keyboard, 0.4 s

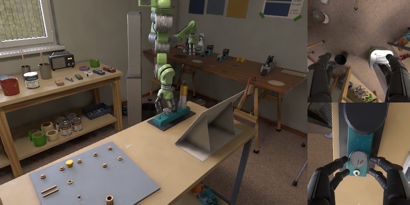R 85 661 1239, 0 100 0, 79 0 -62, 51, tips 18 -33 147, 18 34 147, -18 32 147, -18 -32 146. L 378 518 2206, 0 100 0, 4 0 -100, 126, tips 18 74 147, 18 -74 147, -18 -74 147, -18 74 147. Base. Camera 751, 1 44 90, 100 -2 0

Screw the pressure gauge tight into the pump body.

R> d11 s4 q37 x1 middle 0 1 0
